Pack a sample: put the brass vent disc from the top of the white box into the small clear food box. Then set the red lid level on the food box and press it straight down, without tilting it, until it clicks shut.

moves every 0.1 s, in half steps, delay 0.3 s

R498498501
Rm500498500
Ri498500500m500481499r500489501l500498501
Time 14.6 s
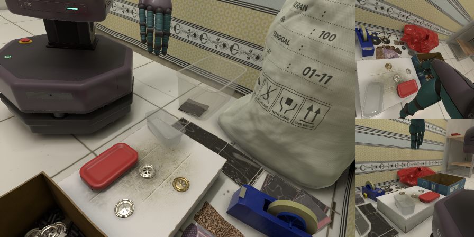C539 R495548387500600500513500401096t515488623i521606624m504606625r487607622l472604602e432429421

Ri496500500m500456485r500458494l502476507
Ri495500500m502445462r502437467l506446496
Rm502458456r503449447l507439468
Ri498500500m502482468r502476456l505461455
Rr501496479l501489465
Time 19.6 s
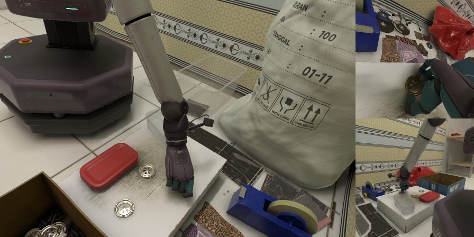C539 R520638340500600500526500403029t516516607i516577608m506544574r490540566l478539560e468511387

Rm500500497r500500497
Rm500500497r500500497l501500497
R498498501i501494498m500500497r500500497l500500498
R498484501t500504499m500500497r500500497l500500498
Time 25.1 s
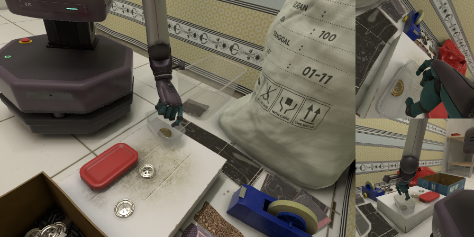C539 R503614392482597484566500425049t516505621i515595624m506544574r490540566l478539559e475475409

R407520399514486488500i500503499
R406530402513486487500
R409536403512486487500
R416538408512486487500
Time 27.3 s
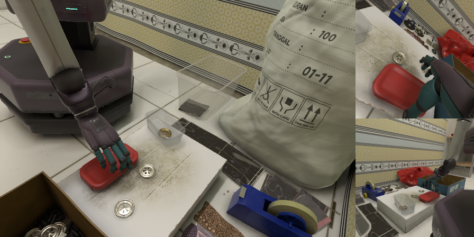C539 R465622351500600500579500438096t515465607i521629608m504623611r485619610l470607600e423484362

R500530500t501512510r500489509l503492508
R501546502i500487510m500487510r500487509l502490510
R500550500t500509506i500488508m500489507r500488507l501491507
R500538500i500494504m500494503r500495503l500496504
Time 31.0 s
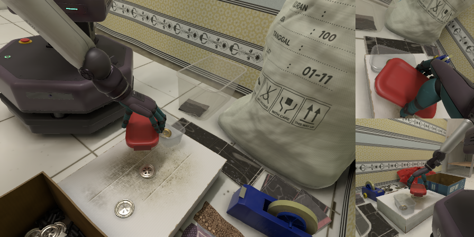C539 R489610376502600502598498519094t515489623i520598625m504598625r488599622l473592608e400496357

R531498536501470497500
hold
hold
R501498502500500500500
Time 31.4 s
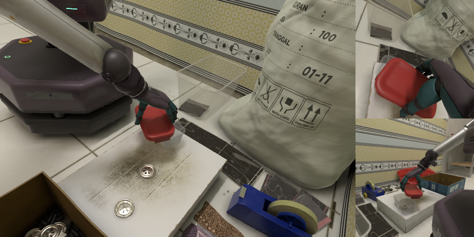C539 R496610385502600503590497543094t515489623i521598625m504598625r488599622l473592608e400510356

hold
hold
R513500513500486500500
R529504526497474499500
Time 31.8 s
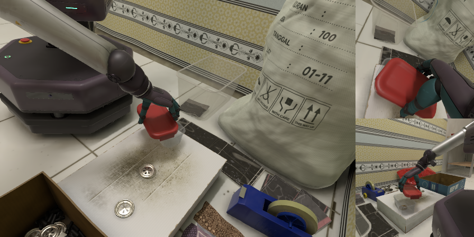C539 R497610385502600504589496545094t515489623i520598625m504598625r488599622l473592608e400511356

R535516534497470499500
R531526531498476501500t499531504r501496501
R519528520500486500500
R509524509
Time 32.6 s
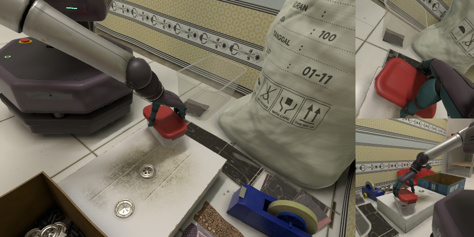C539 R503615391502600503580497560094t515489623i521598625m504598625r488599622l473592608e407520357

R495504507497500499500
R495506507496500497500
R496506504496500496500r500497500
R496506502495500494500
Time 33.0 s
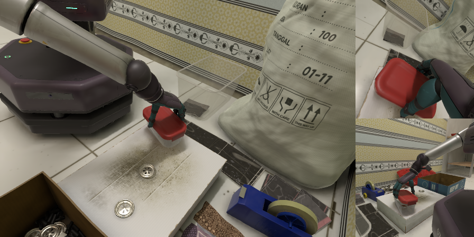C539 R503617392502600503580497560094t515489623i521598625m504598625r488599622l473592608e408520357

R498506501
R501506502496500497500
R506502504
R508500503
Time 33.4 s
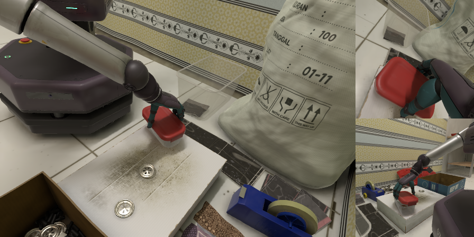C539 R502618392505600500580496560094t514489623i520598625m504598625r488599622l473592608e407520357

R510500502
R508502503
R508504503499500503500
R505508502498500505500
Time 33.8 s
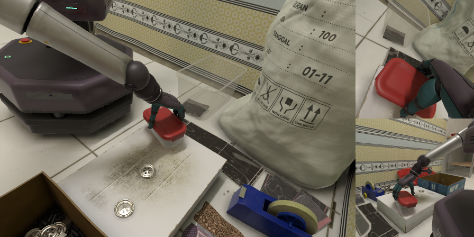C539 R504619392505600499580497560094t514489623i520598625m504598625r488599622l473592608e409520357

R503512501497500508500
R500518500497500508500
hold
Rt501533504i500481501m500490500r500496500
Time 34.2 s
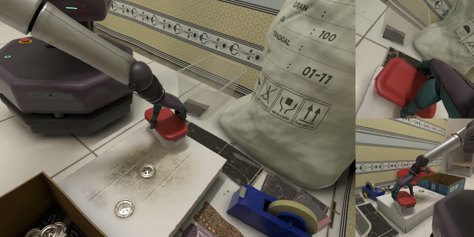C539 R505619393503600499580499560094t514489623i520597625m504598625r488599622l473592608e412519358

hold
hold
R496498500e504498500
R495478498r500495501e496482497
R488452499e488458495
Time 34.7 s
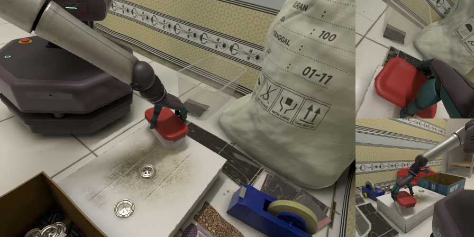C539 R505619393502600498580500560094t515488623i521597625m504597625r488598621l473592608e413518358

R479428497e479438493
R445440494498500501500e449442492
R416464489e424458491
R402486487498500501500e411474497
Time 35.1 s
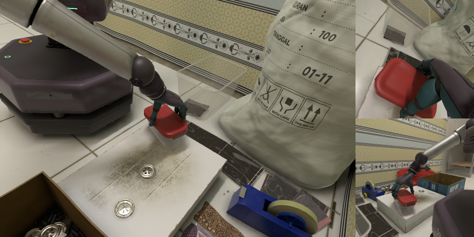C539 R503613393500600498580501560094t515489623i521597625m504598625r488598622l473592608e411513357

R406496487e413484501
R419500491e426490504
R438498493r500496500e442490505
R462498496e466494504
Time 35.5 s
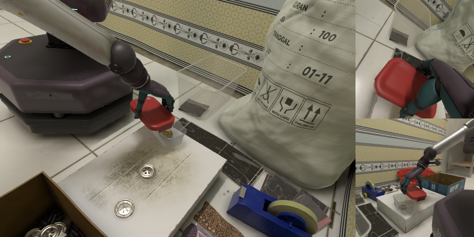C539 R488609391500600497580502560094t515489623i521597625m504598625r488598622l473592608e397506356

R481498498498500501500e483496502
hold
hold
hold
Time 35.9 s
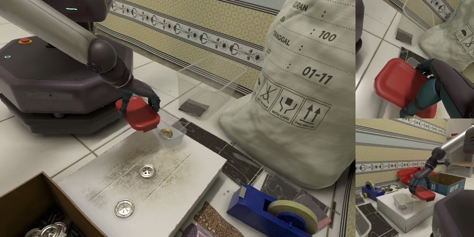C539 R480608390500600496580502560094t515489623i521597625m504598625r488598621l473592608e389505357

R521500501503500501500
R544502503504500500500
R572502506506500499500
R590504511506500499500
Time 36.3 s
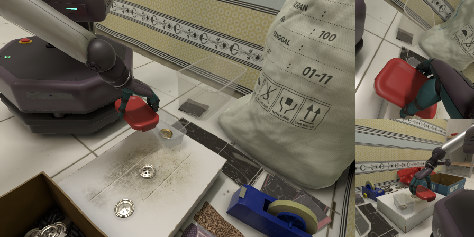C539 R480608390500600496580503560094t515489623i521597625m504598625r488598621l473592608e390505357

R598506511508500498500
R593510511e569548503
R573520508505500497500e555550506
R550528506e539544507
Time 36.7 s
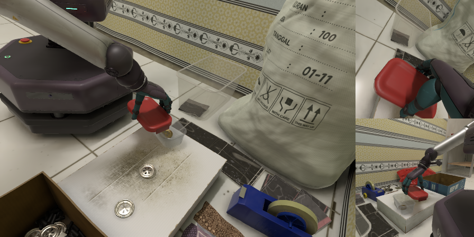C539 R495609391500600501580500560094t515489623i521597625m504598625r488598621l473592608e402511356

R526530503
R510524502
R503516501
R499510503
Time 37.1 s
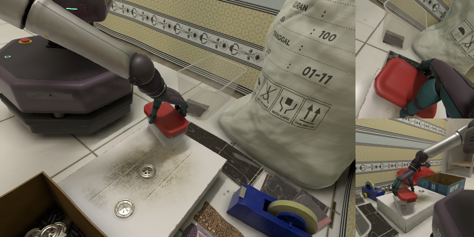C539 R505614392500600503580498560094t515489623i521597625m504598625r488598621l473592608e410519357

R497504504
R494502505
R494504505499500498500
R496506504496500497500
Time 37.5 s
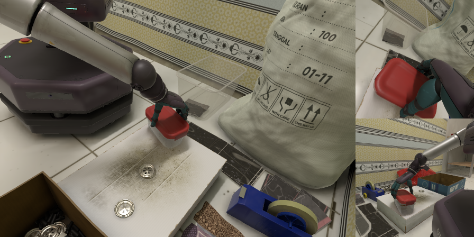C539 R506616393501600503580498560094t515489623i521597625m504598625r488598621l473592608e410521358

R496508506496500496500t499532504r500495501
R498506505493500495500
R499504503
R501504502
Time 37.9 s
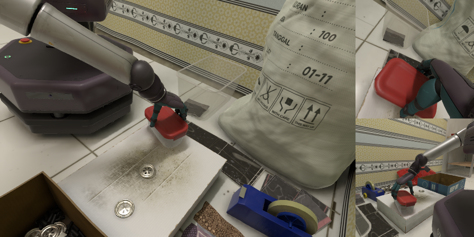C539 R505618393502600502580498560094t515489623i521597625m504598625r488598621l473592608e410520358

R504502500
R507502501
R510500502
R508502503
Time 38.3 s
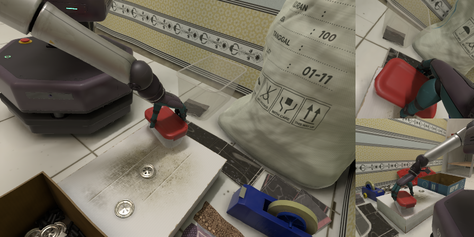C539 R505619394504600499580498560094t515489623i521597625m504598625r488598622l473592608e411520358

R508504503499500503500
R505508502498500505500
R504510503497500508500
R500512500497500508500
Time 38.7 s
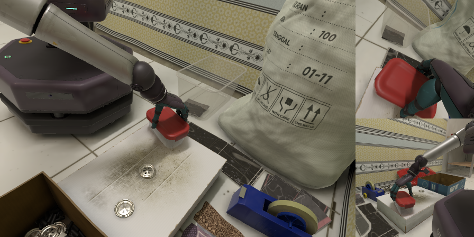C539 R507619394503600499580498560094t515489623i521597625m504598625r488598622l473592608e413520358

R498510501
Ri500481501r500496500
hold
hold
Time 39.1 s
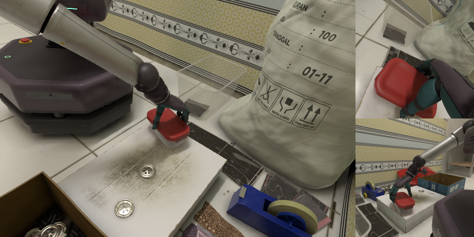C539 R507621394499600498580502560094t515488623i521597625m504598625r488598622l473592608e417519358

R498512501
R498518501
R498524501
R497530499
R496532500t501534505r500495501
R496534500
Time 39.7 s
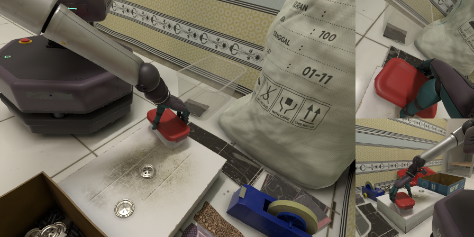C539 R507622394499600498580502560094t515488623i521597625m504597625r488598621l473592608e417519358

hold
hold
R494518501
R494506501
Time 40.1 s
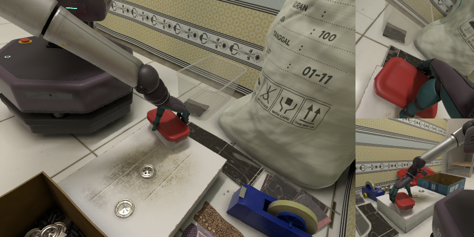C539 R507622394501600498580501560096t515486622i521596625m504597625r488597622l473593608e417521359

R496496500
R496488502
R496484502
R498482501e495492498
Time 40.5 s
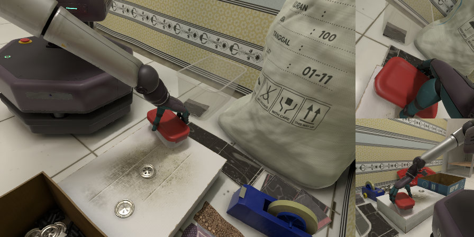C539 R507622394500600498580502561096t515486622i521597624m504597625r488597622l473594607e417520358

R500486500t499533505i500480502r500496500
hold
hold
hold
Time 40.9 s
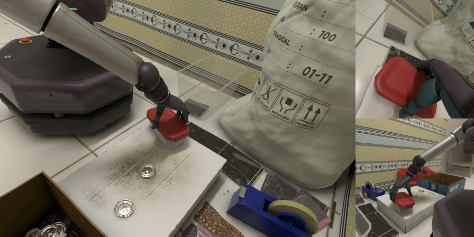C539 R507620394499600498580502560095t516487623i521597624m504598625r488597622l473594608e417518358

R500504500
R500508500t498533504r500495501
R498510501
R498508501t498524504i500485501m500492500r500496500
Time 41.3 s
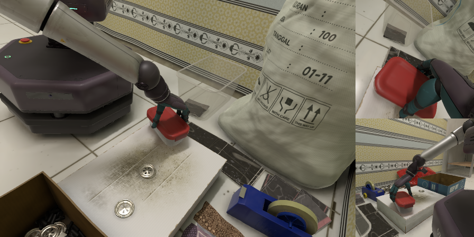C539 R507620394498600498580502560095t516487623i521597625m504598625r487598621l473594608e417518358

Rt499507502i500495501m500497500r500499500l500499500
R500502500t500498499i500501500m500501500r500501500l500501500
Rt500496498i500503500m500503500r500503500l500503499
Rt500494497i500504500m500505500r500504500l500503499
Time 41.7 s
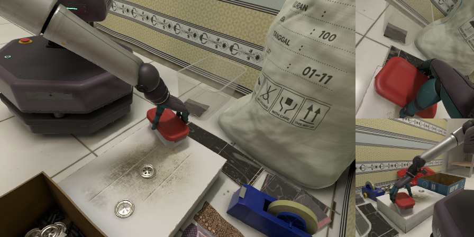C539 R507622394499600498580502560096t516487623i521597625m504598625r487598621l473593608e417519358

Rt500492495i500513496m500513497r500512498l499516491
Rt500496497i500510497m500510498l500512493
Rt500502500
Rt502505503l499502498
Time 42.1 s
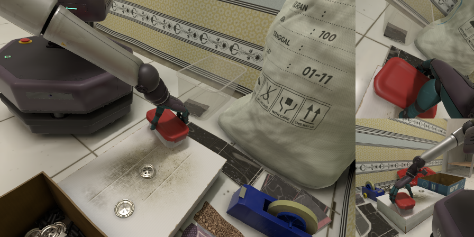C539 R507622394499600498580502560096t516480620i521604624m504604625r487604621l473598606e417520358

Rt499504503i500499500l499502499
Rt499502501
Rt501500500
R500494500t500496497i500505497m500505497r500505497l500504497
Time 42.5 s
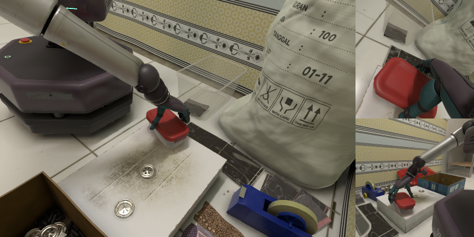C539 R507622394498600498580502560096t517483621i521610622m504611623r487611620l473604602e417520358

R498472501t499489494i500514490m500515489r500514490l497517485
R495444503t499482488i500518487m500518486r500518486
R484412508t500484488i500514489
R468394516t499491492i500508493m500507494r500508493l499505495
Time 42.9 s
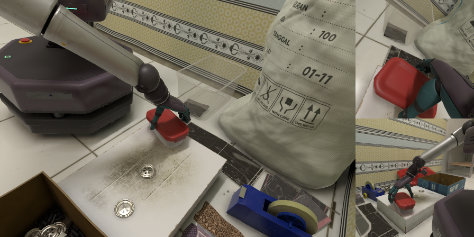C539 R507621394498600498580502560096t516479619i521615619m504616620r487616616l473610598e417519358

R447392524t499495495l499503496e455402496
R433402531t500498497e442408500
R431422532
R440440528l500501499
